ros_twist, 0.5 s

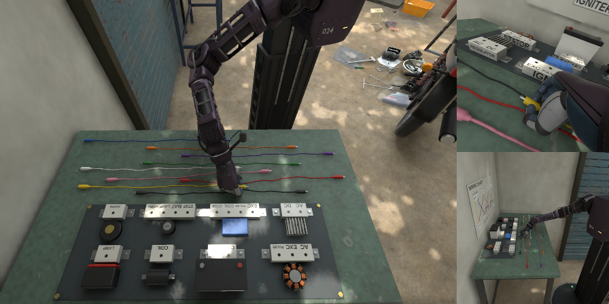R 421 -412 -2, 13 40 -91, 96 -29 1, 0, tips 16 32 89, 15 51 90, 6 37 59, -8 33 53, -18 33 47. Base. Camera 693 -541 636, -54 17 -83, 31 95 0

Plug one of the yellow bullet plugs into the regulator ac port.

twist: {linear: {x: 0.014, y: 0.026, z: 0.130}, angular: {x: -0.44, y: -0.25, z: 0.34}}
gripper: {position: 0.000}
thumb: {thumb_x: -0.001, thumb_y: 0.001, thumb_z: -0.002}
index: {index_x: -0.001, index_y: -0.004, index_z: -0.002}
middle: {middle_x: 0.000, middle_y: 0.000, middle_z: -0.006}
ring: {ring_x: 0.000, ring_y: 0.000, ring_z: -0.004}
little: {little_x: -0.001, little_y: 0.000, little_z: -0.005}
cmd_vel: {linear: {x: 0.000, y: 0.000}, angular: {z: 0.000}}
